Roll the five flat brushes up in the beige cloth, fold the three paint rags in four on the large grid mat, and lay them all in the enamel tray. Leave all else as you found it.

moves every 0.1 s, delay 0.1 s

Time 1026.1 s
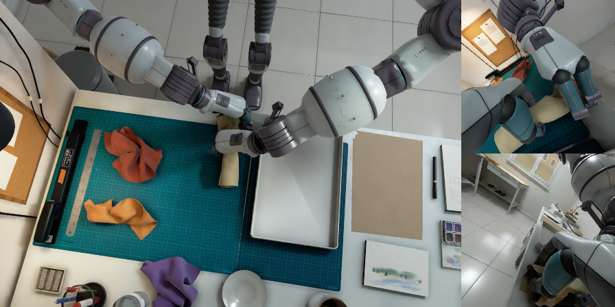C573 R503754356515599496596484478025t521535653i530580655m506581655e378685424 L499753329500600500600500490017t521460653i529423654m506423654e618656369

Rt500498500 Lt500503500i500497500m500497500
hold
hold
Rt500498500i500502500m500502500 Lt500503500i500498500m500497500
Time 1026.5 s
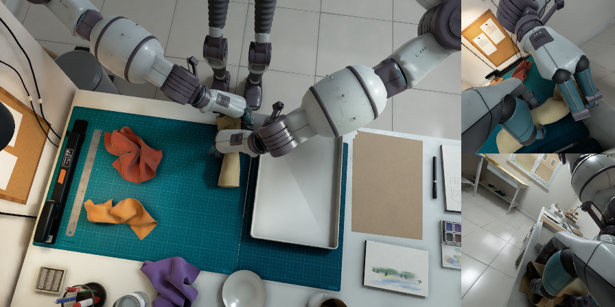C573 R503754356515599496596484478029t521534653i530583655m506583655e378684424 L499753329500600500600500490026t521465653i530418654m506419654e618656369

R500500500t500497500 L501499500
Rt500498500
hold
Rt500498500i500502500m500502500 Lt501502500i500498500m500498500
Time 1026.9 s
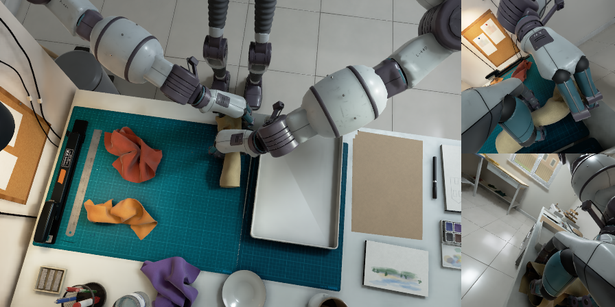C573 R503754356515599496596484478033t521531653i530584655m506585655e378684424 L499753329500600500600500490031t521468653i530416654m506416654e619655369

Ri500503500
Rt500498500 Li500498500
Lt500501500
Rt500497500i499502500m500502500 Lt500503500i500498500m500497500
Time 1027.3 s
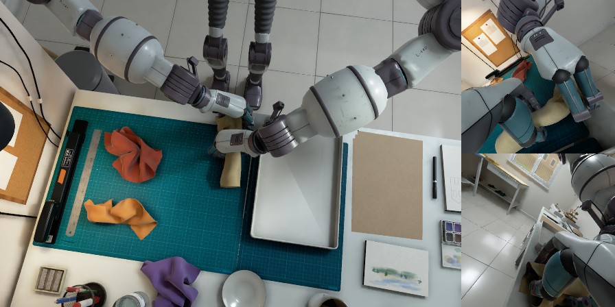C573 R503754356515599496596484478036t521530653i530587655m506587655e378684424 L499753329500600500600500490035t522470653i530414654m506414654e619655369

Rm500503500 Li500498500
R500499500
hold
Rt501498500i500502500m500502500 Lt500502500i500498500m500498500
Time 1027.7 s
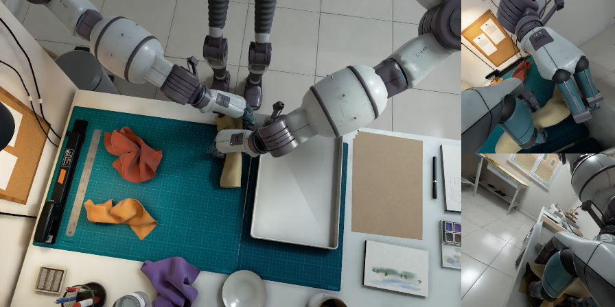C573 R503754356515599496596484478040t521528653i529589655m506589655e378684424 L499753329500600500600500490039t521472653i530412654m506412654e619655369

Rt501497500
hold
Li500499500
Rt500498500i500502500m500502499 Lt500503500i500498500m500498500
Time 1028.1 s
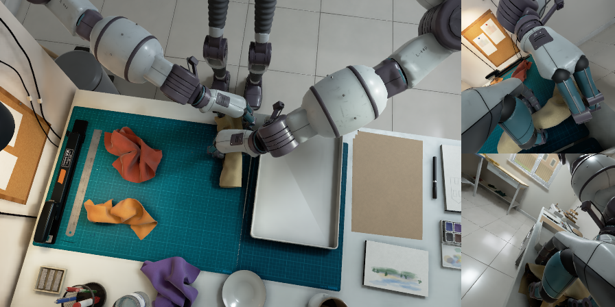C573 R503753356515599496596484478045t522526653i529591655m506591655e378684424 L499753329500600500600500490043t521474653i530410655m506410654e619655369

L500499499i500498500
Rm500502500 Lt500502500
hold
Rt500497500i500502500m500502500 Lt500502500i500498500m500498500
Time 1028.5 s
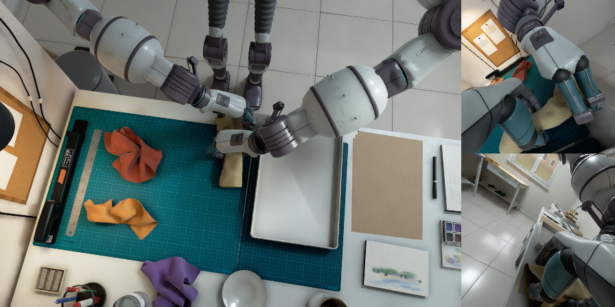C573 R503753356515599496596484478048t522524653i529593655m506593654e378684424 L499753329500600500600500490048t521476653i530408655m506408654e619655369

hold
Ri500502500 Li500498500
hold
Rt500498500i500502500m500502500 Lt500502500i500498500m500498500
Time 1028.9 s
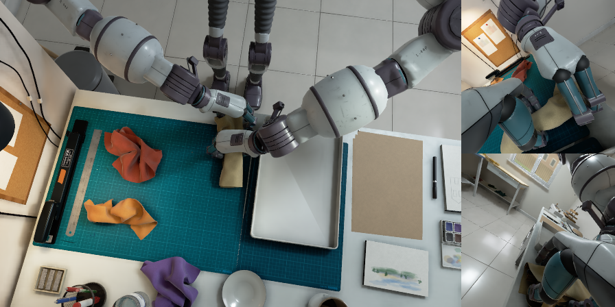C573 R503754356515599496596484478053t521521653i530594655m506595654e378684424 L499753329500600500600500490051t521478653i530406655m506406654e619655369

Rt500498500i500502500 L501500500i500498500
Ri500502500 Lm500498500
Rm500501500
R500498500t500498500i500502500m500502500 L500498500t500502500i500498500m500498500
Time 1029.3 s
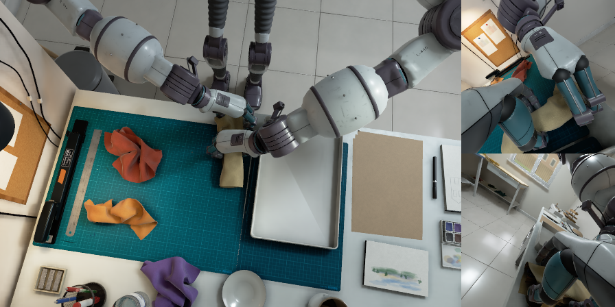C573 R503754356515599496596484478056t521520653i530596655m506597654e378684424 L499753329500600500600500490054t521479653i530405655m506404654e619655369

R500494500t500497500i500502500 L500495500
R500491501m500502500 L499491499t501502500i500498500
R500490501t500497500i500503500m500502500 L499490499t501503500i500497500m500498500
R500489501i500502500 L500489499i500498500
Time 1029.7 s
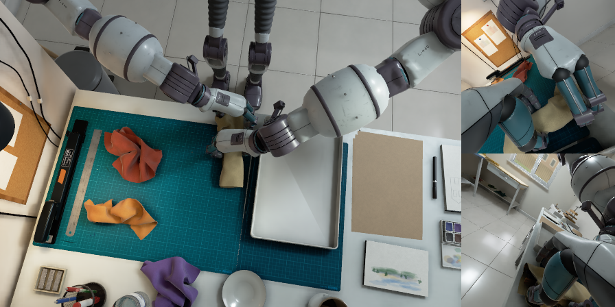C573 R503752356515599496596484479060t521518653i530598655m506598654e377684424 L499751329500600500600500490058t521481653i530403655m505402654e619654369

R499489501t500497500i500503500m500503500 L500490499t500503500i500497500m500497500
R497488500500501500500 L500488497
R490486498500504500500e489491503 L501485494500498501500e504492499
R483484497500508499500 L502481490500496503500e507491500
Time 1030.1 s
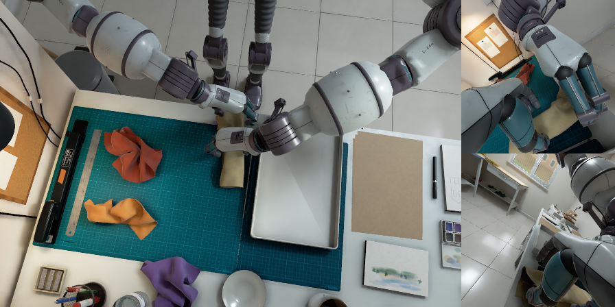C573 R503747356515599496596484478066t521515653i530601655m505601654e376682424 L499746328500600500600500490064t521484653i530400655m505400654e620653368

R479483497500510499500 L502480489501496504500e508492502
R479483497500510499500 L501480489501496504500
R479483496500509500500 L501479488500496504500
R480484497500509500500t500501500i500499500m500499500 L502480488500495504500
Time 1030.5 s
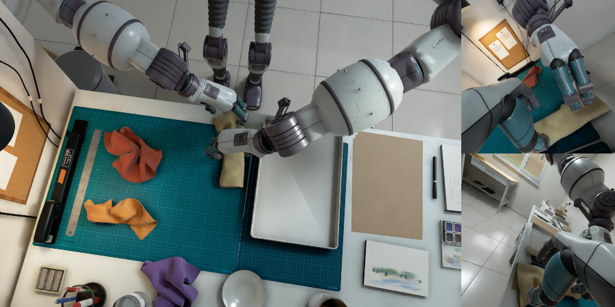C573 R496741355516599495593483468067t521514653i530602655m505602654e369678429 L500739324496600500600504495065t521485653i530399655m505399654e623649369

R480484497500509499500 L502481488500495504500
R482485497500509499500 L501482489500496503500
R489492498 L501489494
hold
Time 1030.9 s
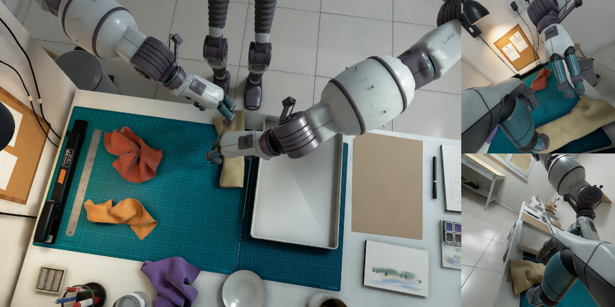C573 R488734354516598492588483456066t521515653i530601655m505601654e364674435 L500731319490600500600510502065t521485653i530399655m505399654e626647370

R500501499
R500500499
L500500499
hold
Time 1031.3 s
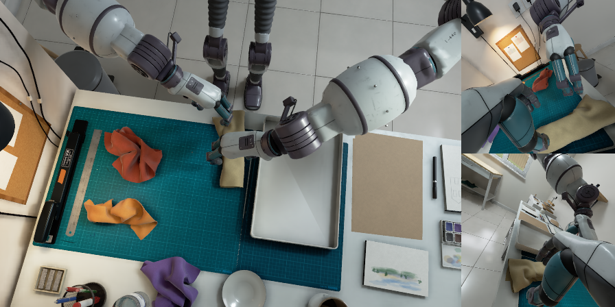C573 R486733353516598492587483453065t521515653i530601655m505601654e363674435 L500729318490599500599510503065t521485653i530399655m505399654e626647370

Re503507504
Re507518510
Re511526515
Re513528516
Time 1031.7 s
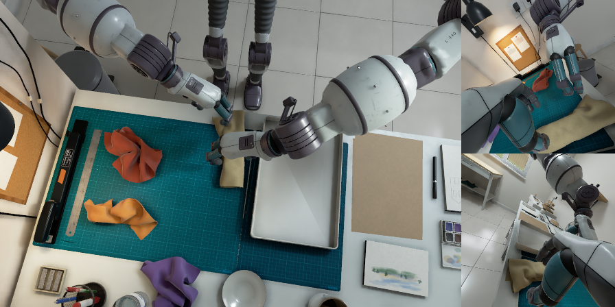C573 R486733353516598492587483453065t521515653i530601655m505601654e364677437 L500729318490599500599510503065t521485653i530399655m505399654e626647370

Re515528516
Re517528516
R501500500e519529516
Re521529516
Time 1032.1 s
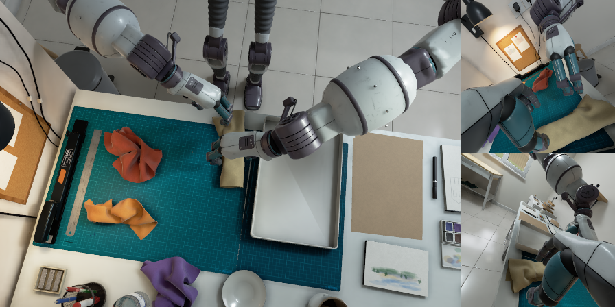C573 R486733353516598492587482453065t521515653i530601655m505601654e370689444 L500729318490599500599510503065t521485653i530399655m505399654e626647370

Re523529516
Re525529516
Re527528516
Re530528515
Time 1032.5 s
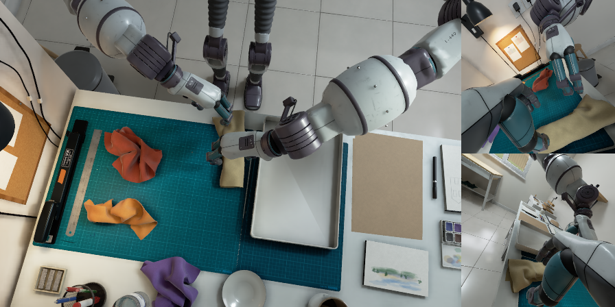C573 R486732353516598492586482453065t521515653i530601655m505601654e379701450 L500729318490599500599510503065t521485653i530399655m505399654e626647370

Re532528514
Re534527514
Re536526513
Re527518509
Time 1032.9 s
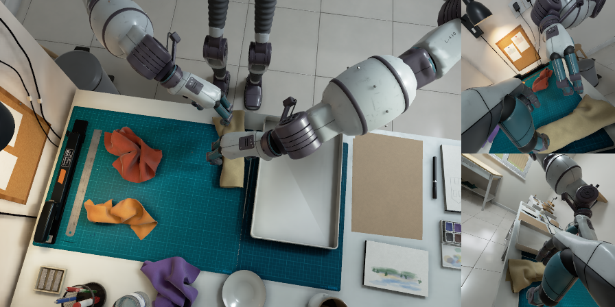C573 R486733353516598492586482453065t521515653i530601655m505601654e392712457 L500729318490599500599510503065t521485653i530399655m505399654e626647370

hold
hold
hold
R487501502500507500500 L491501504501494501500
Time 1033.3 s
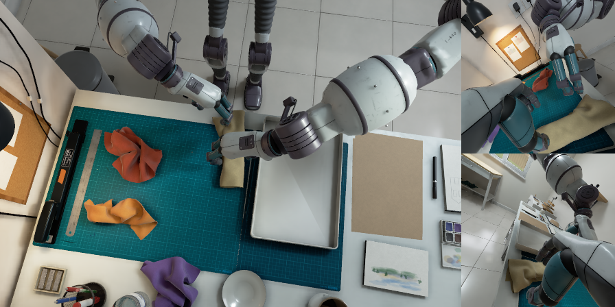C573 R486733353516598492586482453065t521515653i530601655m505601654e399717459 L500729318490599500599510503065t521485653i530399655m505399654e626647370

R473501503500515499500t500501500i500499500m500499500 L483502509502489502500i500501500m500501500e497496497
R466501505501518498500 L478503512502486503500e496495495
R465501505501518498500 L477501512502486503500t500499500
R466502505501518498500i500499500m500499500e499502535 L478504512502486503500
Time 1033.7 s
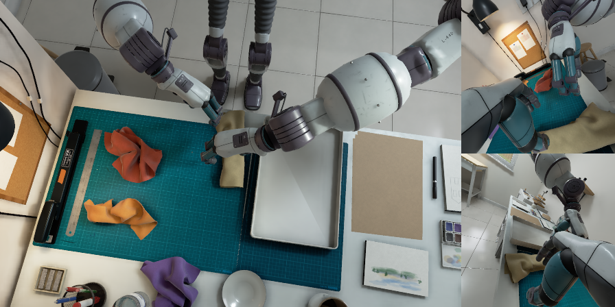C573 R477733354516598490577482439064t521515653i530600655m505601654e397717468 L494730321488599500598512516065t521485653i530400655m505400654e625646369

R467501504500519498500t500501500i500499500m500499500e503503535 L478503510502486503500
R467501504500519498500t500504500i500498500e504503533 L478502511502486503500t500496500i500503500m500501500
R467503505501518499500t500501500m500499500e505503530 L478504513502486503500t500499500i500501500
R466501504501518499500t500502500i500498500 L478502511501485503500t500497500i500502500
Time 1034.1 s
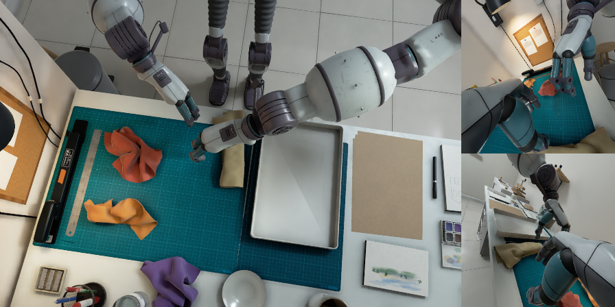C573 R465733356516598488560480423063t521516653i530600655m506600654e397717482 L486731325484599501593514533063t521484653i530400655m505400654e622649368

R467501504501519499500t500506500i500496500m500497500 L478503511502485503500t500495500i500503500m500503500
R467502504501519499500t500501500i500499500m501500500 L479504511502485503500t500500501i500501500m500501500
R467502504500518499500m500499500 L479503511502486502500t500501500m500501500
R466501504500518499500 L479503511501486502500
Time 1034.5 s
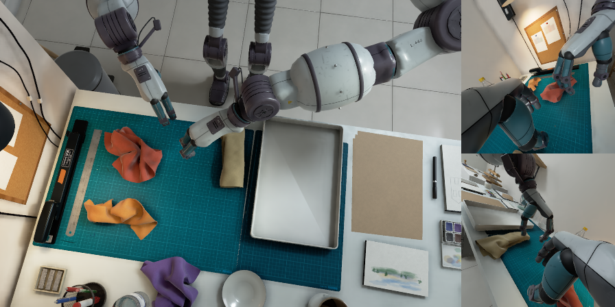C573 R451734357515598486537481409056t521520653i530596655m506598654e400719493 L477732330480598501584516552056t522480653i530403655m505402654e619662372

R466502504501519498500m500499500e521507518 L477504512501486503500t500500499m500501500
R466502504501519498500e523508515 L478505512502485503500
R467501503501519499500t500501500i500499500m500499500e523508512 L479504511502485502500t500499500i500501500e479531510
R467501503501518499500t500503500i500498500e522507510 L479503511501485502500t500497500i500503500e477529510
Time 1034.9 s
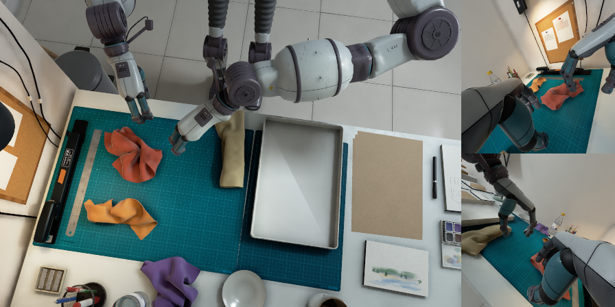C573 R436735359515597483512481403058t521519653i530597655m506598654e407721501 L468733334476597500571518568058t521481653i530403655m505403654e612676376

R470501503501517499500t500501500i500499500e522507507 L479503511501487502500t500499500i500501500
R481502503501511500500 L487503508501491501500
R493501501 L495502503
R500500499500501501500
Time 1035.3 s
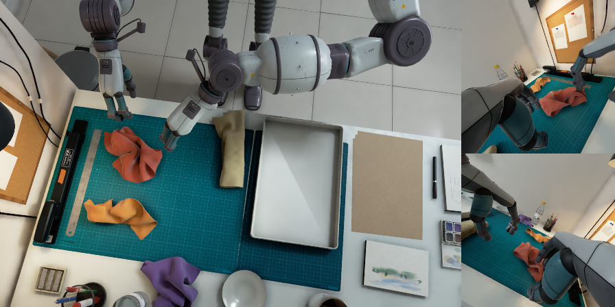C573 R423735360513597481487483402055t521520653i530596655m506597654e414723504 L459734338473596498556517581055t522479653i530404655m505403654e604686380

hold
hold
hold
hold
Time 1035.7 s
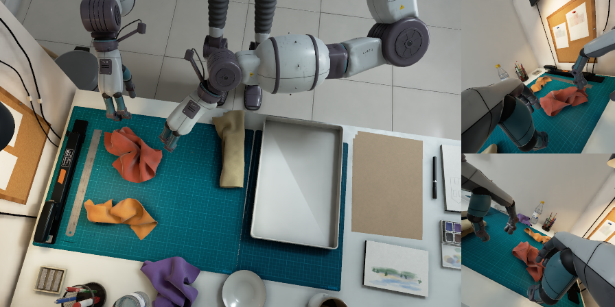C573 R423735360511597481485483403055t521520653i530596655m506597654e415723504 L459734338473596497554517582056t522480653i530404655m505403654e603686380

L499500500
L499500500
hold
hold
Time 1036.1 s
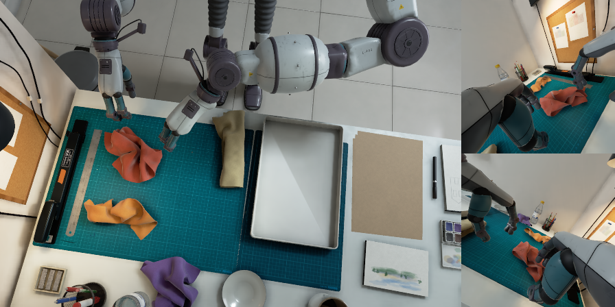C573 R423735360511597481485482403055t521520653i530596655m506597654e415723504 L459734338473596497554517582056t522480653i530404655m505403654e603687380

Rt500499500i500502500m500499500
Rt500492502i498510502m500488496
Rt500481502i496518502m501466474
Rt500474500i493527499m502464456
Rt501478498i494523496m503474450
Rt500484497m502492470
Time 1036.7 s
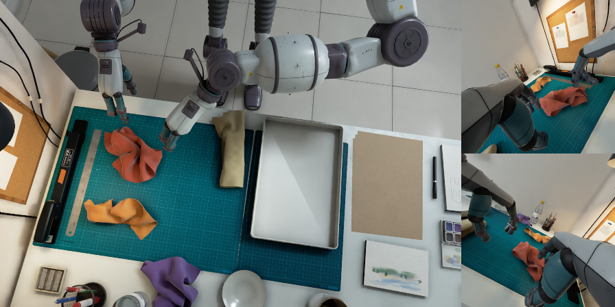C573 R423735360511597481485482403064t521507655i527611657m506571638e415723504 L459734338473596497554517582056t522480653i530404655m505403654e603687380

Rm501496487
Rt500496499m500499493
hold
Rm500500496
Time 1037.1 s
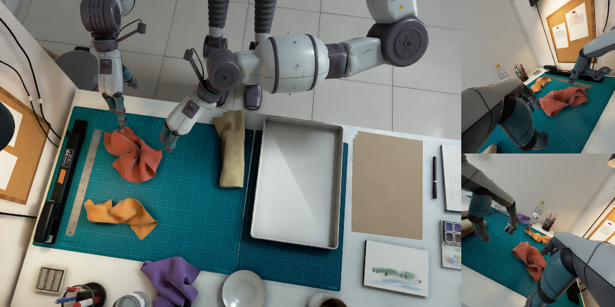C573 R423735360511597481485482403084t521486652i522627654m509554597e415723504 L459734338473596497554517582056t522480653i530404655m505403654e603687380

R499501499501499500500t500503501i499497501
R498504497502496501500t500504501
R497505495502494502500t500507501i500495501
R496506494502493503500t500507501i500495501
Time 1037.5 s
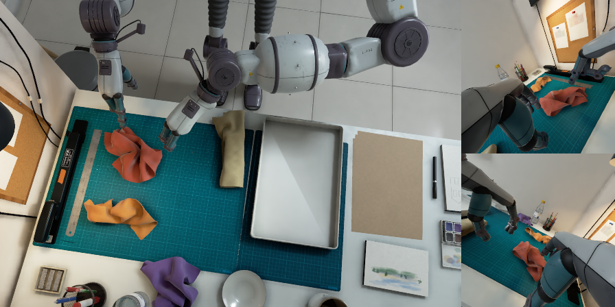C573 R422736360511598482488484402081t522489653i521625654m509555593e413723503 L459734338473596497554517582056t522480653i530404655m505403654e603687380

R496506494502493503500t500508500i500493500
R496506494503493502500i500494499
R496506494503493502500t500506500
R496506494503493502500t500507500i500495499
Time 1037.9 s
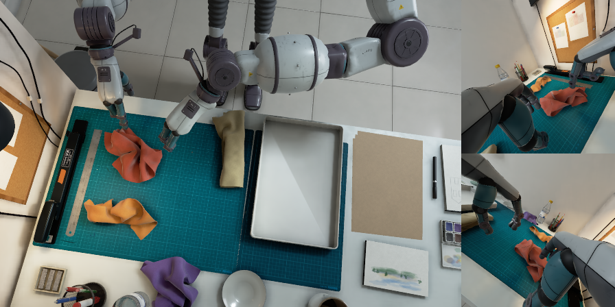C573 R421738358509599487498487401065t522498653i521614656m509555593e406720499 L459734338473596497554517582056t522480653i530404655m505403654e603687380

R497505494502493502500t500509500i500493499
R497506495502493502500t500511500i500490500
R497506495502493502500t500511500i500490500
R496506494503493502500t500511500i500490500
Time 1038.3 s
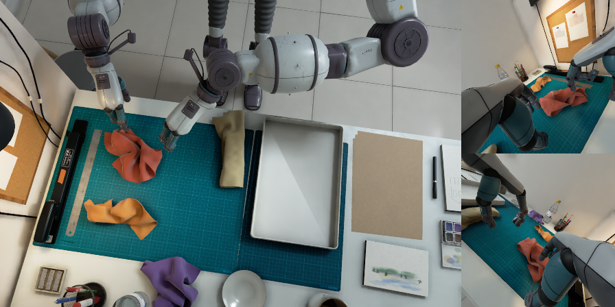C573 R419741355507599491509490401052t522508653i522606655m509555593e399718495 L459734338473596497554517582056t522480653i530404655m505403654e603687380

R496505494503493502500t499510500i500490500
R496506494503493502500t500510500i500494500 L500500500
R496506495502493502500t500509500i500495500
R497506495502493502500t500509500i500495500
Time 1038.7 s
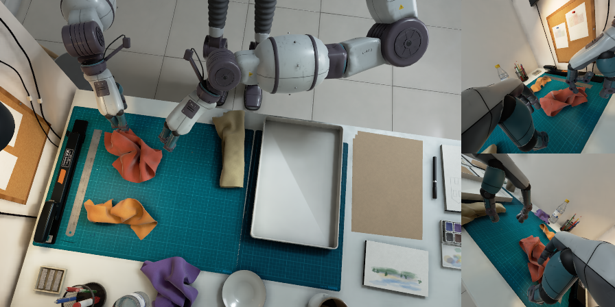C573 R418743353504600496519495402033t521521653i522594655m509554593e393715490 L459734338473596497554517582056t522480653i530404655m505403654e603687380

R497505494502493502500t500510500i501492500
R496505494503494502500t500510500i501490500
R497505495502495502500t500509500i501489500
Rt501505499i501493499m500500499
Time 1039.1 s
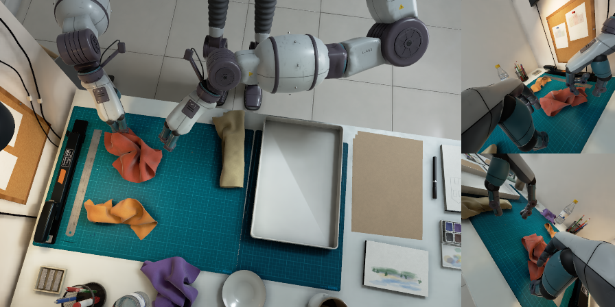C573 R416746351501600499529499404017t521532653i522586655m509554593e389712485 L459734339473596497554517582056t522480653i530404655m505403654e603687380

Rt500499500i500499500m499500500
Rt500501500i500499500m500500501
Rt500505499i501495499m500500499
Rt501516496i502484496m500500496
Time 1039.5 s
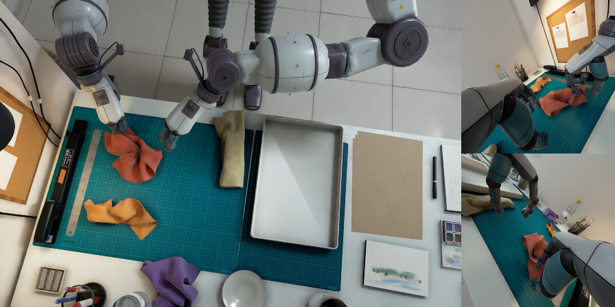C573 R416747350500600500531500405011t522536653i523580655m508554593e388712484 L459734339473596497554517582056t522480653i530404655m505403654e603687380

R500502500t499500500i500501500m500500501
R500505501498501499500t500504499i500497499m500500499
R499507501496502498500t499492502i498508502m500500502
R499508501495502498500m500500501
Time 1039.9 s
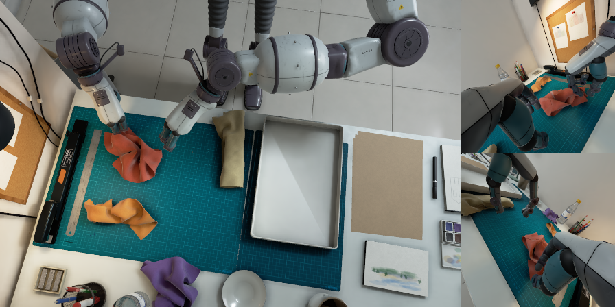C573 R416747350500600499531499405001t521543652i524574653m508554592e388712485 L459734338473596497554517582056t522480653i530404655m505403654e603687380

R499508501495502499500i499505502
R500509501496501499500
R500509501496501499500
R499508500495502499500
